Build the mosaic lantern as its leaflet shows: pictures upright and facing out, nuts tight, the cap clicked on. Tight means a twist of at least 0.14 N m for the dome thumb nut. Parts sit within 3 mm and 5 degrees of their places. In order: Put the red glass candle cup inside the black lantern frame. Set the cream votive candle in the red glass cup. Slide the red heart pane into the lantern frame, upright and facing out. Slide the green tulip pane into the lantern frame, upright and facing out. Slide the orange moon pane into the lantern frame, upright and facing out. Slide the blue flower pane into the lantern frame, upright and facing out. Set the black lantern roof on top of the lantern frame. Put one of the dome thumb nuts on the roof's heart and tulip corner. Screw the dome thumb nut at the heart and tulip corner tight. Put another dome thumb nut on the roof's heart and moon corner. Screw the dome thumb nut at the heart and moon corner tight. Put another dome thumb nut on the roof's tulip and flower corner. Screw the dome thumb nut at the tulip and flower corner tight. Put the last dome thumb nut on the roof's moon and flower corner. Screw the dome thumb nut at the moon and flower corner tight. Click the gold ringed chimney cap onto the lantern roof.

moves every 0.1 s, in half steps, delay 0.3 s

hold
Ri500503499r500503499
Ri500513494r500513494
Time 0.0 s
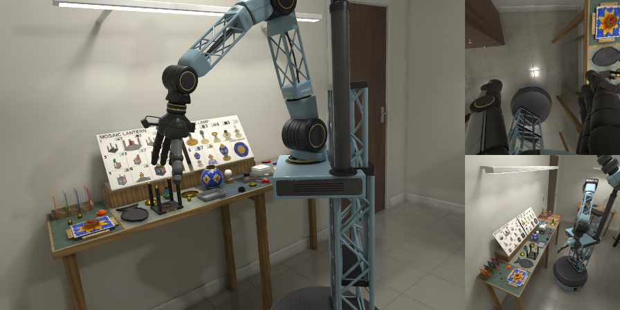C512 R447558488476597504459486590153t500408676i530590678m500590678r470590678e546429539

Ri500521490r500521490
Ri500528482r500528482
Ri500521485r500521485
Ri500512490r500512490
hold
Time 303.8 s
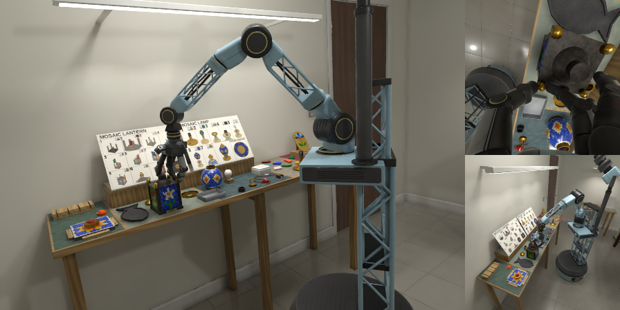C512 R432591586495600506434492575013t500480676i530602672m500516678r470603672e529458557

R500502502498594500500
R500502502496596501500e484534460
R500502502494596501500
R502502500494598503500
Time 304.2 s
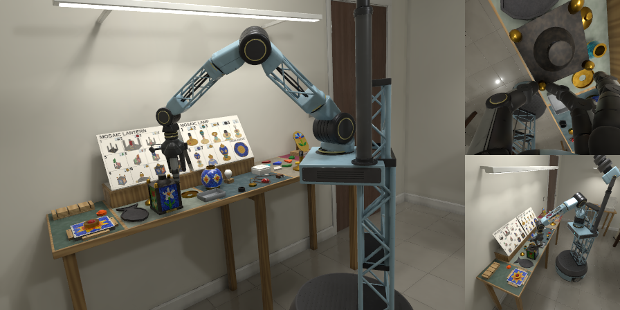C512 R432591586500600508497492600013t500481676i530602672m500516678r470603672e526464546

R502504502495598505500
R502504500495598505500
R502504500497598505500
R504504497499594504500e500526460
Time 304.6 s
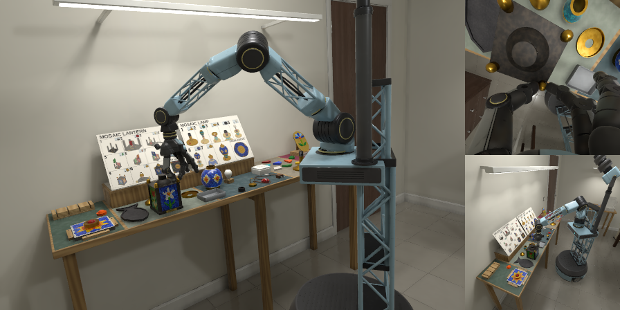C512 R432591586503600503565496576013t500481676i530602672m500517678r470603672e524470539

R502504498499592504500
R502504498498586502500
R502504498500574500500
R500504498500532500500
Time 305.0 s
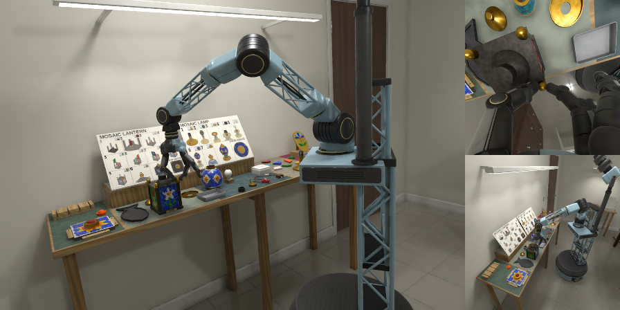C512 R432591586500600500599500513013t500481676i530602672m500516678r470603672e523474532

R500502498500486500500t500503499m500496499
R500500502500446500500t500501500m500499500e503484518
R500498502500420498500t500499500m500501500
R500494502502408498500
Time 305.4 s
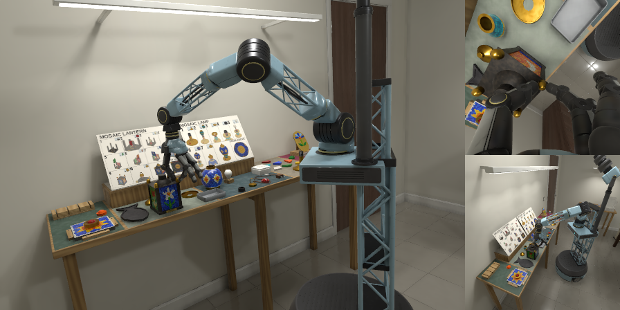C512 R432592586499600501594501465013t500480676i530602672m500516678r470603672e523478527

R500490502501404496500t500499500m500501500
R500490500503402493500t500499500m500501500e501478534
R498494500503400493500t500497500i500501499m500503500r500501499e500482528
R498498500505400495500i500511493r500511493
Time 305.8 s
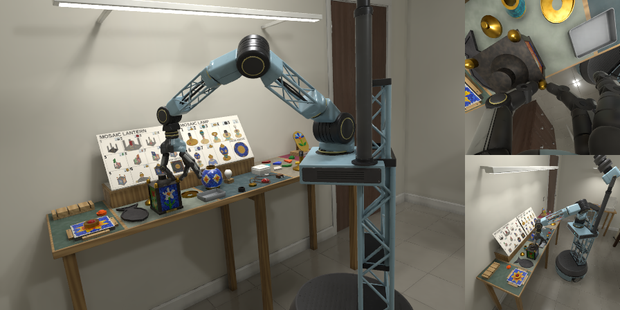C512 R432591586500600500599500516015t500480676i530602672m500518678r470603672e524474533

R500496500505402495500i500514491r500517489
R500498500506402497500i500513492m500502500r500517488
R500498500506404499500i500510493r500511492
R502498500504406499500i500508494r500507494
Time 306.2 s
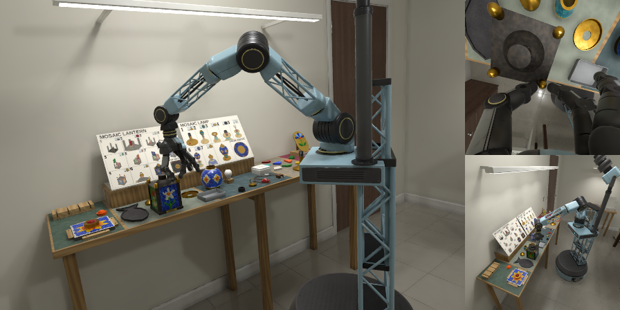C512 R432590586503600504561495579019t500478676i530604671m500520678r470604671e524469540

R502498498502408500500i500507494
R500500502500410500500i500505496r500503498e515474540
R500500502498412500500
R500498500498412500500i500502499
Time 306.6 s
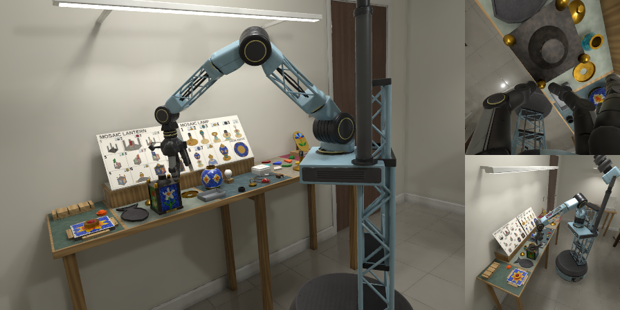C512 R432589586500600509492491599022t500477676i530619661m500522678r470622659e527463546

R502500502500412500500
R500500502500412502500
R500500500498412500500
R500498500498414500500
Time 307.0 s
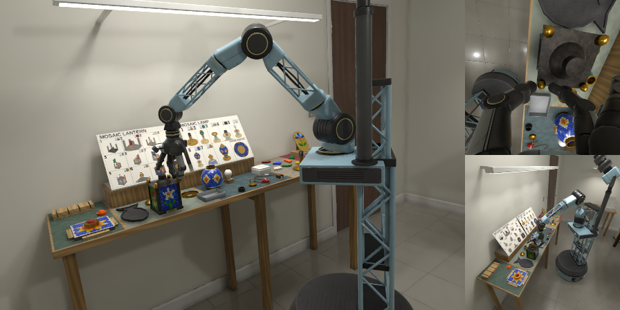C512 R431590586495600506431492572022t500477676i530624657m500522678r470625657e529458556

R500500502500416500500e501490546
R502500500500414500500
R500500500500414500500
R501498504498414500500
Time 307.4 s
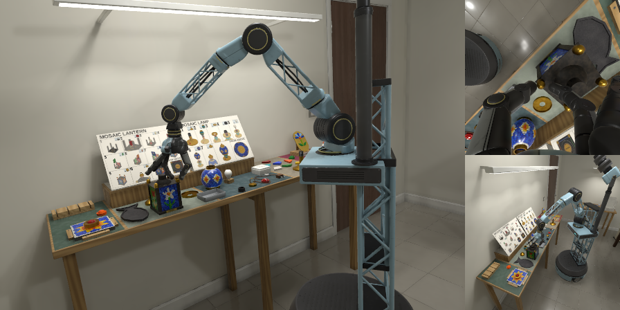C512 R431590586492600501401492514022t500477676i530625657m500522678r470625657e531454568

R500498502498412498500
R500500500500412498500
R500502500500412500500e492508538
R500500500500410500500
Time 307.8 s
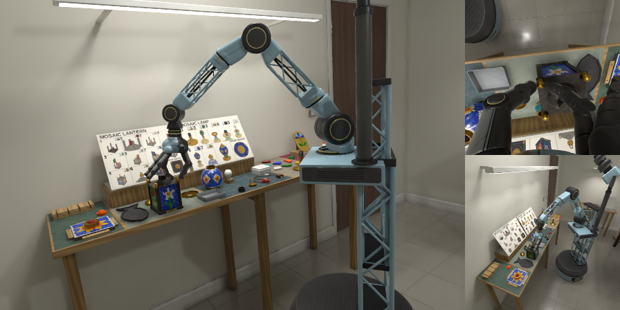C512 R432590585493600496413492451022t500477676i530625657m500522678r470625657e531453579

R500500500502408500500
R500502502504404499500
R500502500506402499500
R502502500508400501500
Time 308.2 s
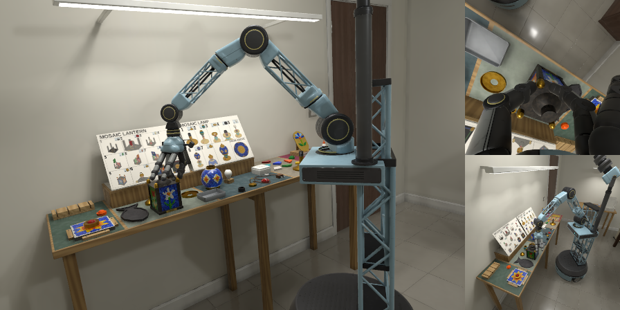C512 R432590585497600492463492407022t500477676i530625657m500522678r470625657e529454588

R500500498507400503500
R502500498507400505500e503500520
R502502502505400505500
R502506500503402504500
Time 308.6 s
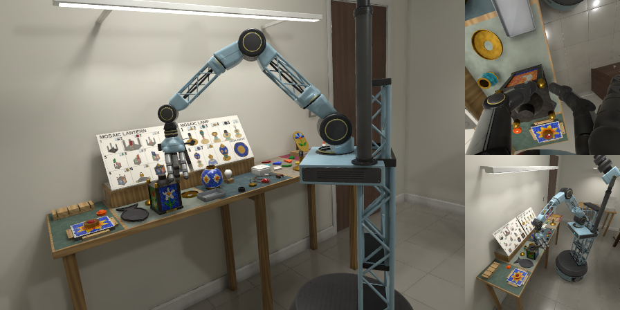C512 R432590585502600496536496407022t500477676i530625657m500522678r470625657e527457595

R500508502502408502500t500503500m500498500
R500510502500422502500t500505500m500495500
R500508500500442500500t500505500
R500504502500470500500t500505500m500495500
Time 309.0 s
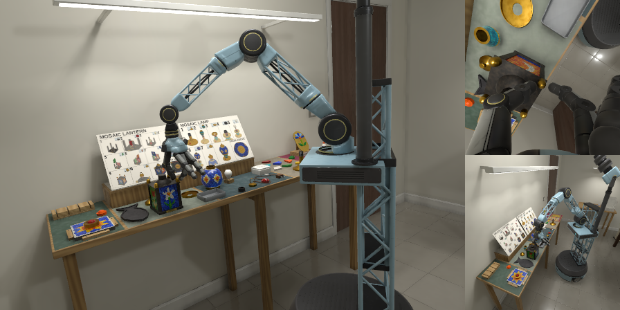C512 R432590585500600500590500457022t500477676i530625657m500522678r470625657e528457601

Rt500500499m500499500
Rt500503498i500499501m500495498r500499501
Rt500505498i500495504m500493497r500495504
R500500500500508500500i500492507r500492506
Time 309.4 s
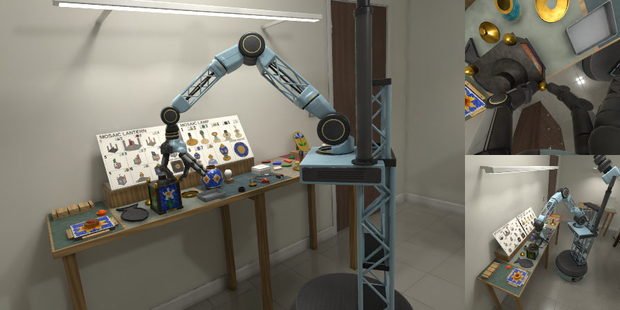C512 R432592585499600500600501500015t500480676i530625657m500518678r470625657e527459607

R500500500500538500500i500492507r500492507e500494476
R500500498500568500500i500492506r500492506
R500500498500586498500r500492506
R500500498497594496500r500496503
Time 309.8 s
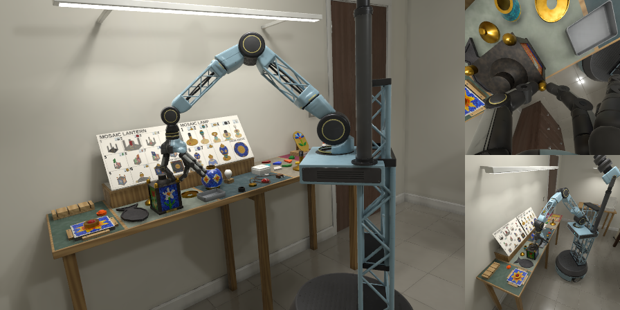C512 R432592585499600500600501498014t500480676i530621660m500517678r470620661e527459606

R500500500495598497500i500495503m500495498
R500498500495600495500i500494504r500505497
R500498500493602495500
R500500500491604497500i500494503e503494469
